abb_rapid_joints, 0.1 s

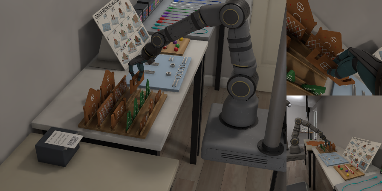R joints 5 5 -8 119 8 19 -9, 491 -78 935, 0 0 -100, 99 -17 0, 4, tips 12 29 105, 19 45 106, 3 46 105. Torso joints 488. Base. Camera 52 1358 1734, 24 -83 -51, -96 -26 -2
MoveAbsJ [5.4,4.7,-7.5,119.2,7.6,19.2,-9.1], vmax, fine, tool0;
g_MoveTo 3.9;
Set_thumb [12.3,29.0,104.7];
Set_index [18.7,44.6,105.9];
Set_middle [3.3,46.3,105.5];
Set_torso [487.8];
Set_base [0.0,0.0,0.0];

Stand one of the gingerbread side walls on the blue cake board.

MoveAbsJ [4.1,4.4,-13.0,118.9,-5.5,20.3,9.0], vmax, fine, tool0;
g_MoveTo 0.0;
Set_thumb [13.6,39.1,102.2];
Set_index [17.7,37.6,103.3];
Set_middle [3.4,43.9,104.5];
Set_base [-0.1,0.0,0.0];
